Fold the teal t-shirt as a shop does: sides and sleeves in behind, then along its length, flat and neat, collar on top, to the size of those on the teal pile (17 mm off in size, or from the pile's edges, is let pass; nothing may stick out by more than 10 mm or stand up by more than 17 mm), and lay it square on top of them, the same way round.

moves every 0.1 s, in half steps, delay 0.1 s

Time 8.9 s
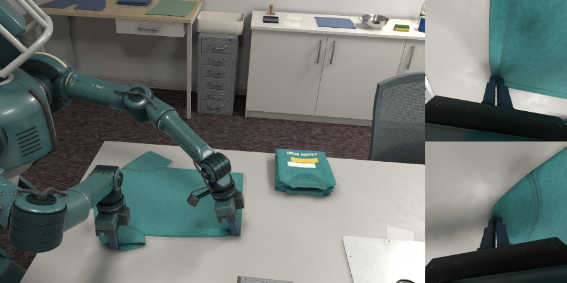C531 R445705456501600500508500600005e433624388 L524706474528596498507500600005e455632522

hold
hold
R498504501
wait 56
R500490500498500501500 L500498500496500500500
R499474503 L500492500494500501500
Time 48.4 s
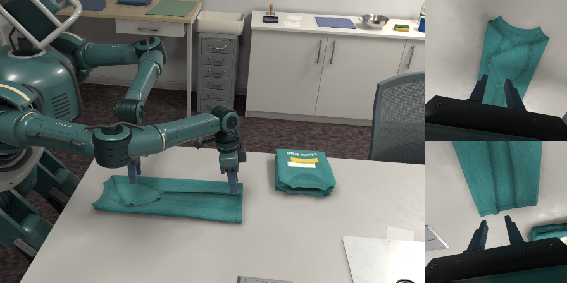C531 R523684495517599499507500600036e449628456 L451683501500600500508500600036e456614575

L510500522 B495490498
L512500525 B495489498
L513500527500498500500 B495487498
L514500529 B494486498
L515500531 B494486498
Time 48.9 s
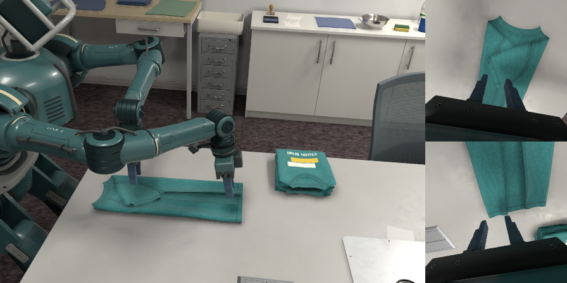C531 R519684488517599498508500600036e446628449 L451683501500600500507500600036e455613575

L515500531 B494486498
L515500531 B494486498
L514500529 B494486498
L514500529500498500500 B494486498
L513500527 B494487499
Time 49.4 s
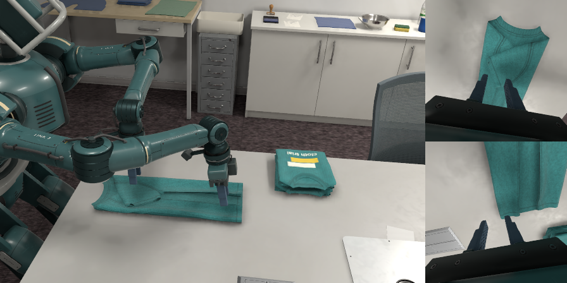C531 R515684479517599498509500600036e441628441 L451683501500600500508500600036e452613575

L512500525 B494488499
L511500524 B495489498
L509500520 B496490498
L509500516 B497492499
L507500512 B498494500
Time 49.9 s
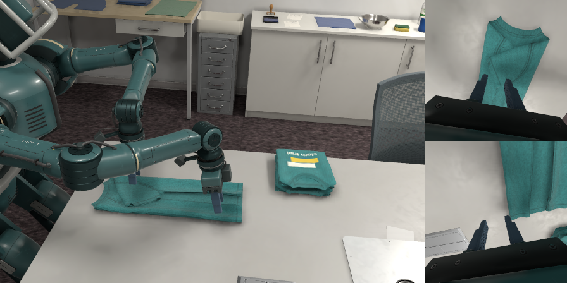C531 R512684472517599498509500600036e438628435 L451683501500600500508500600036e450613575

L505500509 B498496500
R500500500 L503500505
hold
hold
hold
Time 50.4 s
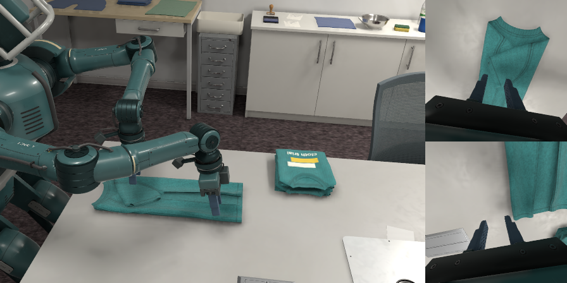C531 R511684471517599498509500600036e437628434 L451683502500600500508500600036e449613575

hold
R480500502501506502500 L498500508498494501500
R463500503504514503500 L494498515498486501500
R452498504505518504500 L493498520499482503500
R447498504505518504500 L491498521497480504503
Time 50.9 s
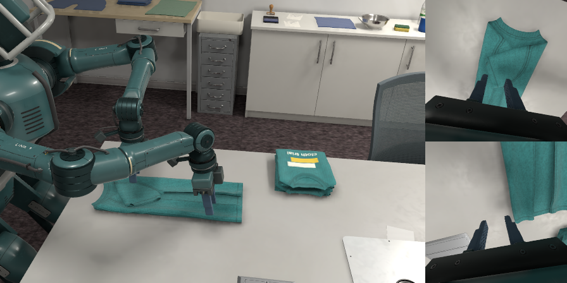C531 R504683471515599499518498598036e435627428 L450683504499600499499501600036e449613579

R443500505506520506500 L490500524497478504500
R438500505506524506503 L490500524497476504500
R435502507506526506500 L490500526497474504500
R432502510508526507500 L488502527495474503500
R430504510508528507500 L488502527495472503500
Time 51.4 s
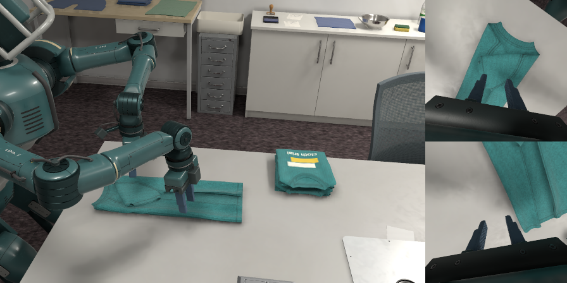C531 R487683473511599501540494592039e430628418 L447683511497600495476504597039e448613588

R430504510507530508500 L487504526496470505500
R429504512508530509500 L487504526497468506500
R428506515509532509500 L485506527497468506503
R428508515509534509500 L482508526496466505500
R431508516508532507503 L483508523496466505500e489498534
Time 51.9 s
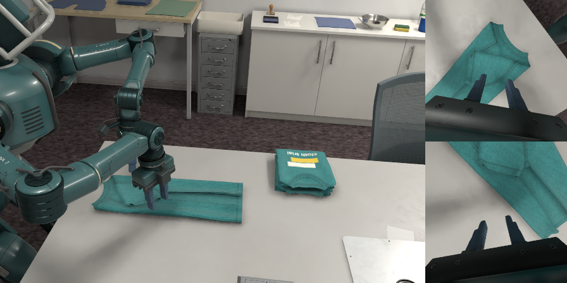C531 R468685477506600506566491575039e424630411 L443684518494599490448505585042e446614597

R434510517507532508500 L485510522496466505500
R434512517508534509500 L484510520496466505500
R439512518509534509500 L484512520496466505500
R442512519509534509500 L483514519496466505500
R445514520509534509500 L484516516496466505500
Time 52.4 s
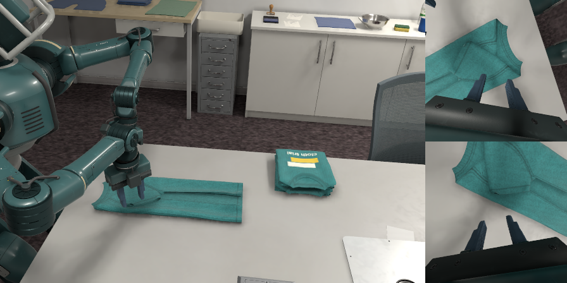C531 R450688482503599513586491550042e420633406 L439688524494599484423505563042e442615606

R447516520508532507500e491508491 L483516514496466505500
R452516520507530508500 L482516513496468505500
R454516521507530508500 L484516512496470505503
R459516521507530508500 L485516511496472505500
R465516520508528507503 L486516508496472505500e493506516
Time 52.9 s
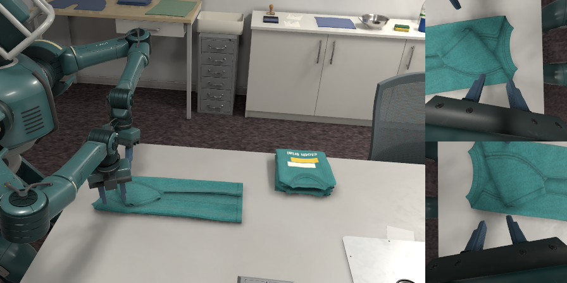C531 R438692488501598519597495522042e418636405 L434692527495598479407503537045e440618612

R467516519507526505500 L485518506497474504500e496504509
R470516517506524506500 L487516505497476504500
R474514519506520506500 L489514504497478504500
R478514517505518504500 L490514503497480502500
R483514514504518503500 L490514503497482502500
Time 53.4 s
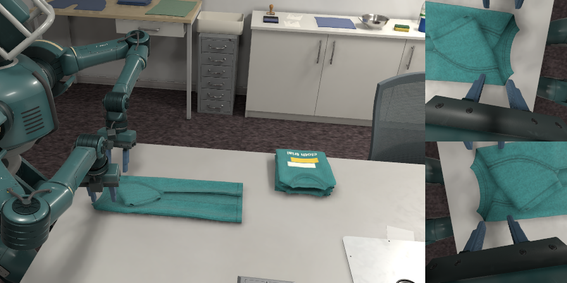C531 R430696493502597524600498500045e418641405 L431696529497597475401501515045e439621614

R485510513504516503500 L490512503497484504500
R491506508
R497502502501502502500 L497502499500498500500
hold
L500500500
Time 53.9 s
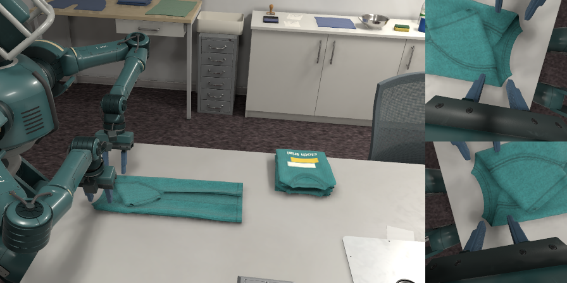C531 R428698495502597526600500492045e418643406 L429698529498597474400500508045e438623615

hold
hold
R502500499
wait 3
R503504501499500498500 L503506501
R503510501 L503512501501500497500
R503516501501500497500 L503518501500500496500
R504518503500500496500 L503520501500500496500
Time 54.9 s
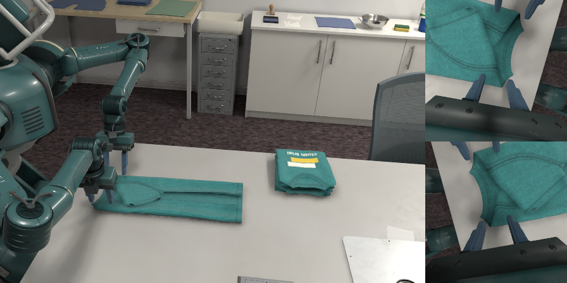C531 R428699495503597526600499492045e418644406 L430700529499597474400501508045e439624615

R504520503500500496500 L503520501500498496500
R504520503500500496500 L503520501
R505516502 L503518501501500497500
R504512503501500497500 L503514501500500496500
R501508502 L503508501
